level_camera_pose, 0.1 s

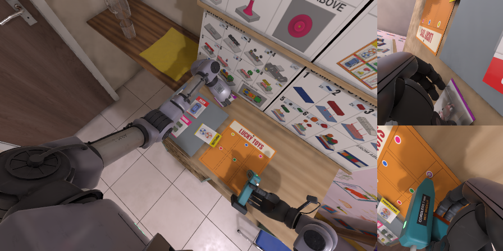R 235 647 3, -82 2 57, 8 99 8, 37, tips 15 22 124, 23 73 125, 5 74 125, -13 68 122, -33 69 109. L 179 724 432, 40 87 27, -55 0 83, 45, tips 15 -14 124, 23 -79 125, 5 -69 125, -11 -40 66, -27 -38 60. Base. Camera 744, 0 93 36, 100 0 0
R559662251418502557508599508037t500500500i500500500m500500500r500500500l500500500 L545681358540587527445500583045t500500500i500500500m500500500r500500500l500500500 B500500500

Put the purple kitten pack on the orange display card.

R559662251418502557508599508022t501510498i499492499m500494498r500499500 L545681358540587527445500583037t500492499i500503500m500501499r500500499l500500499
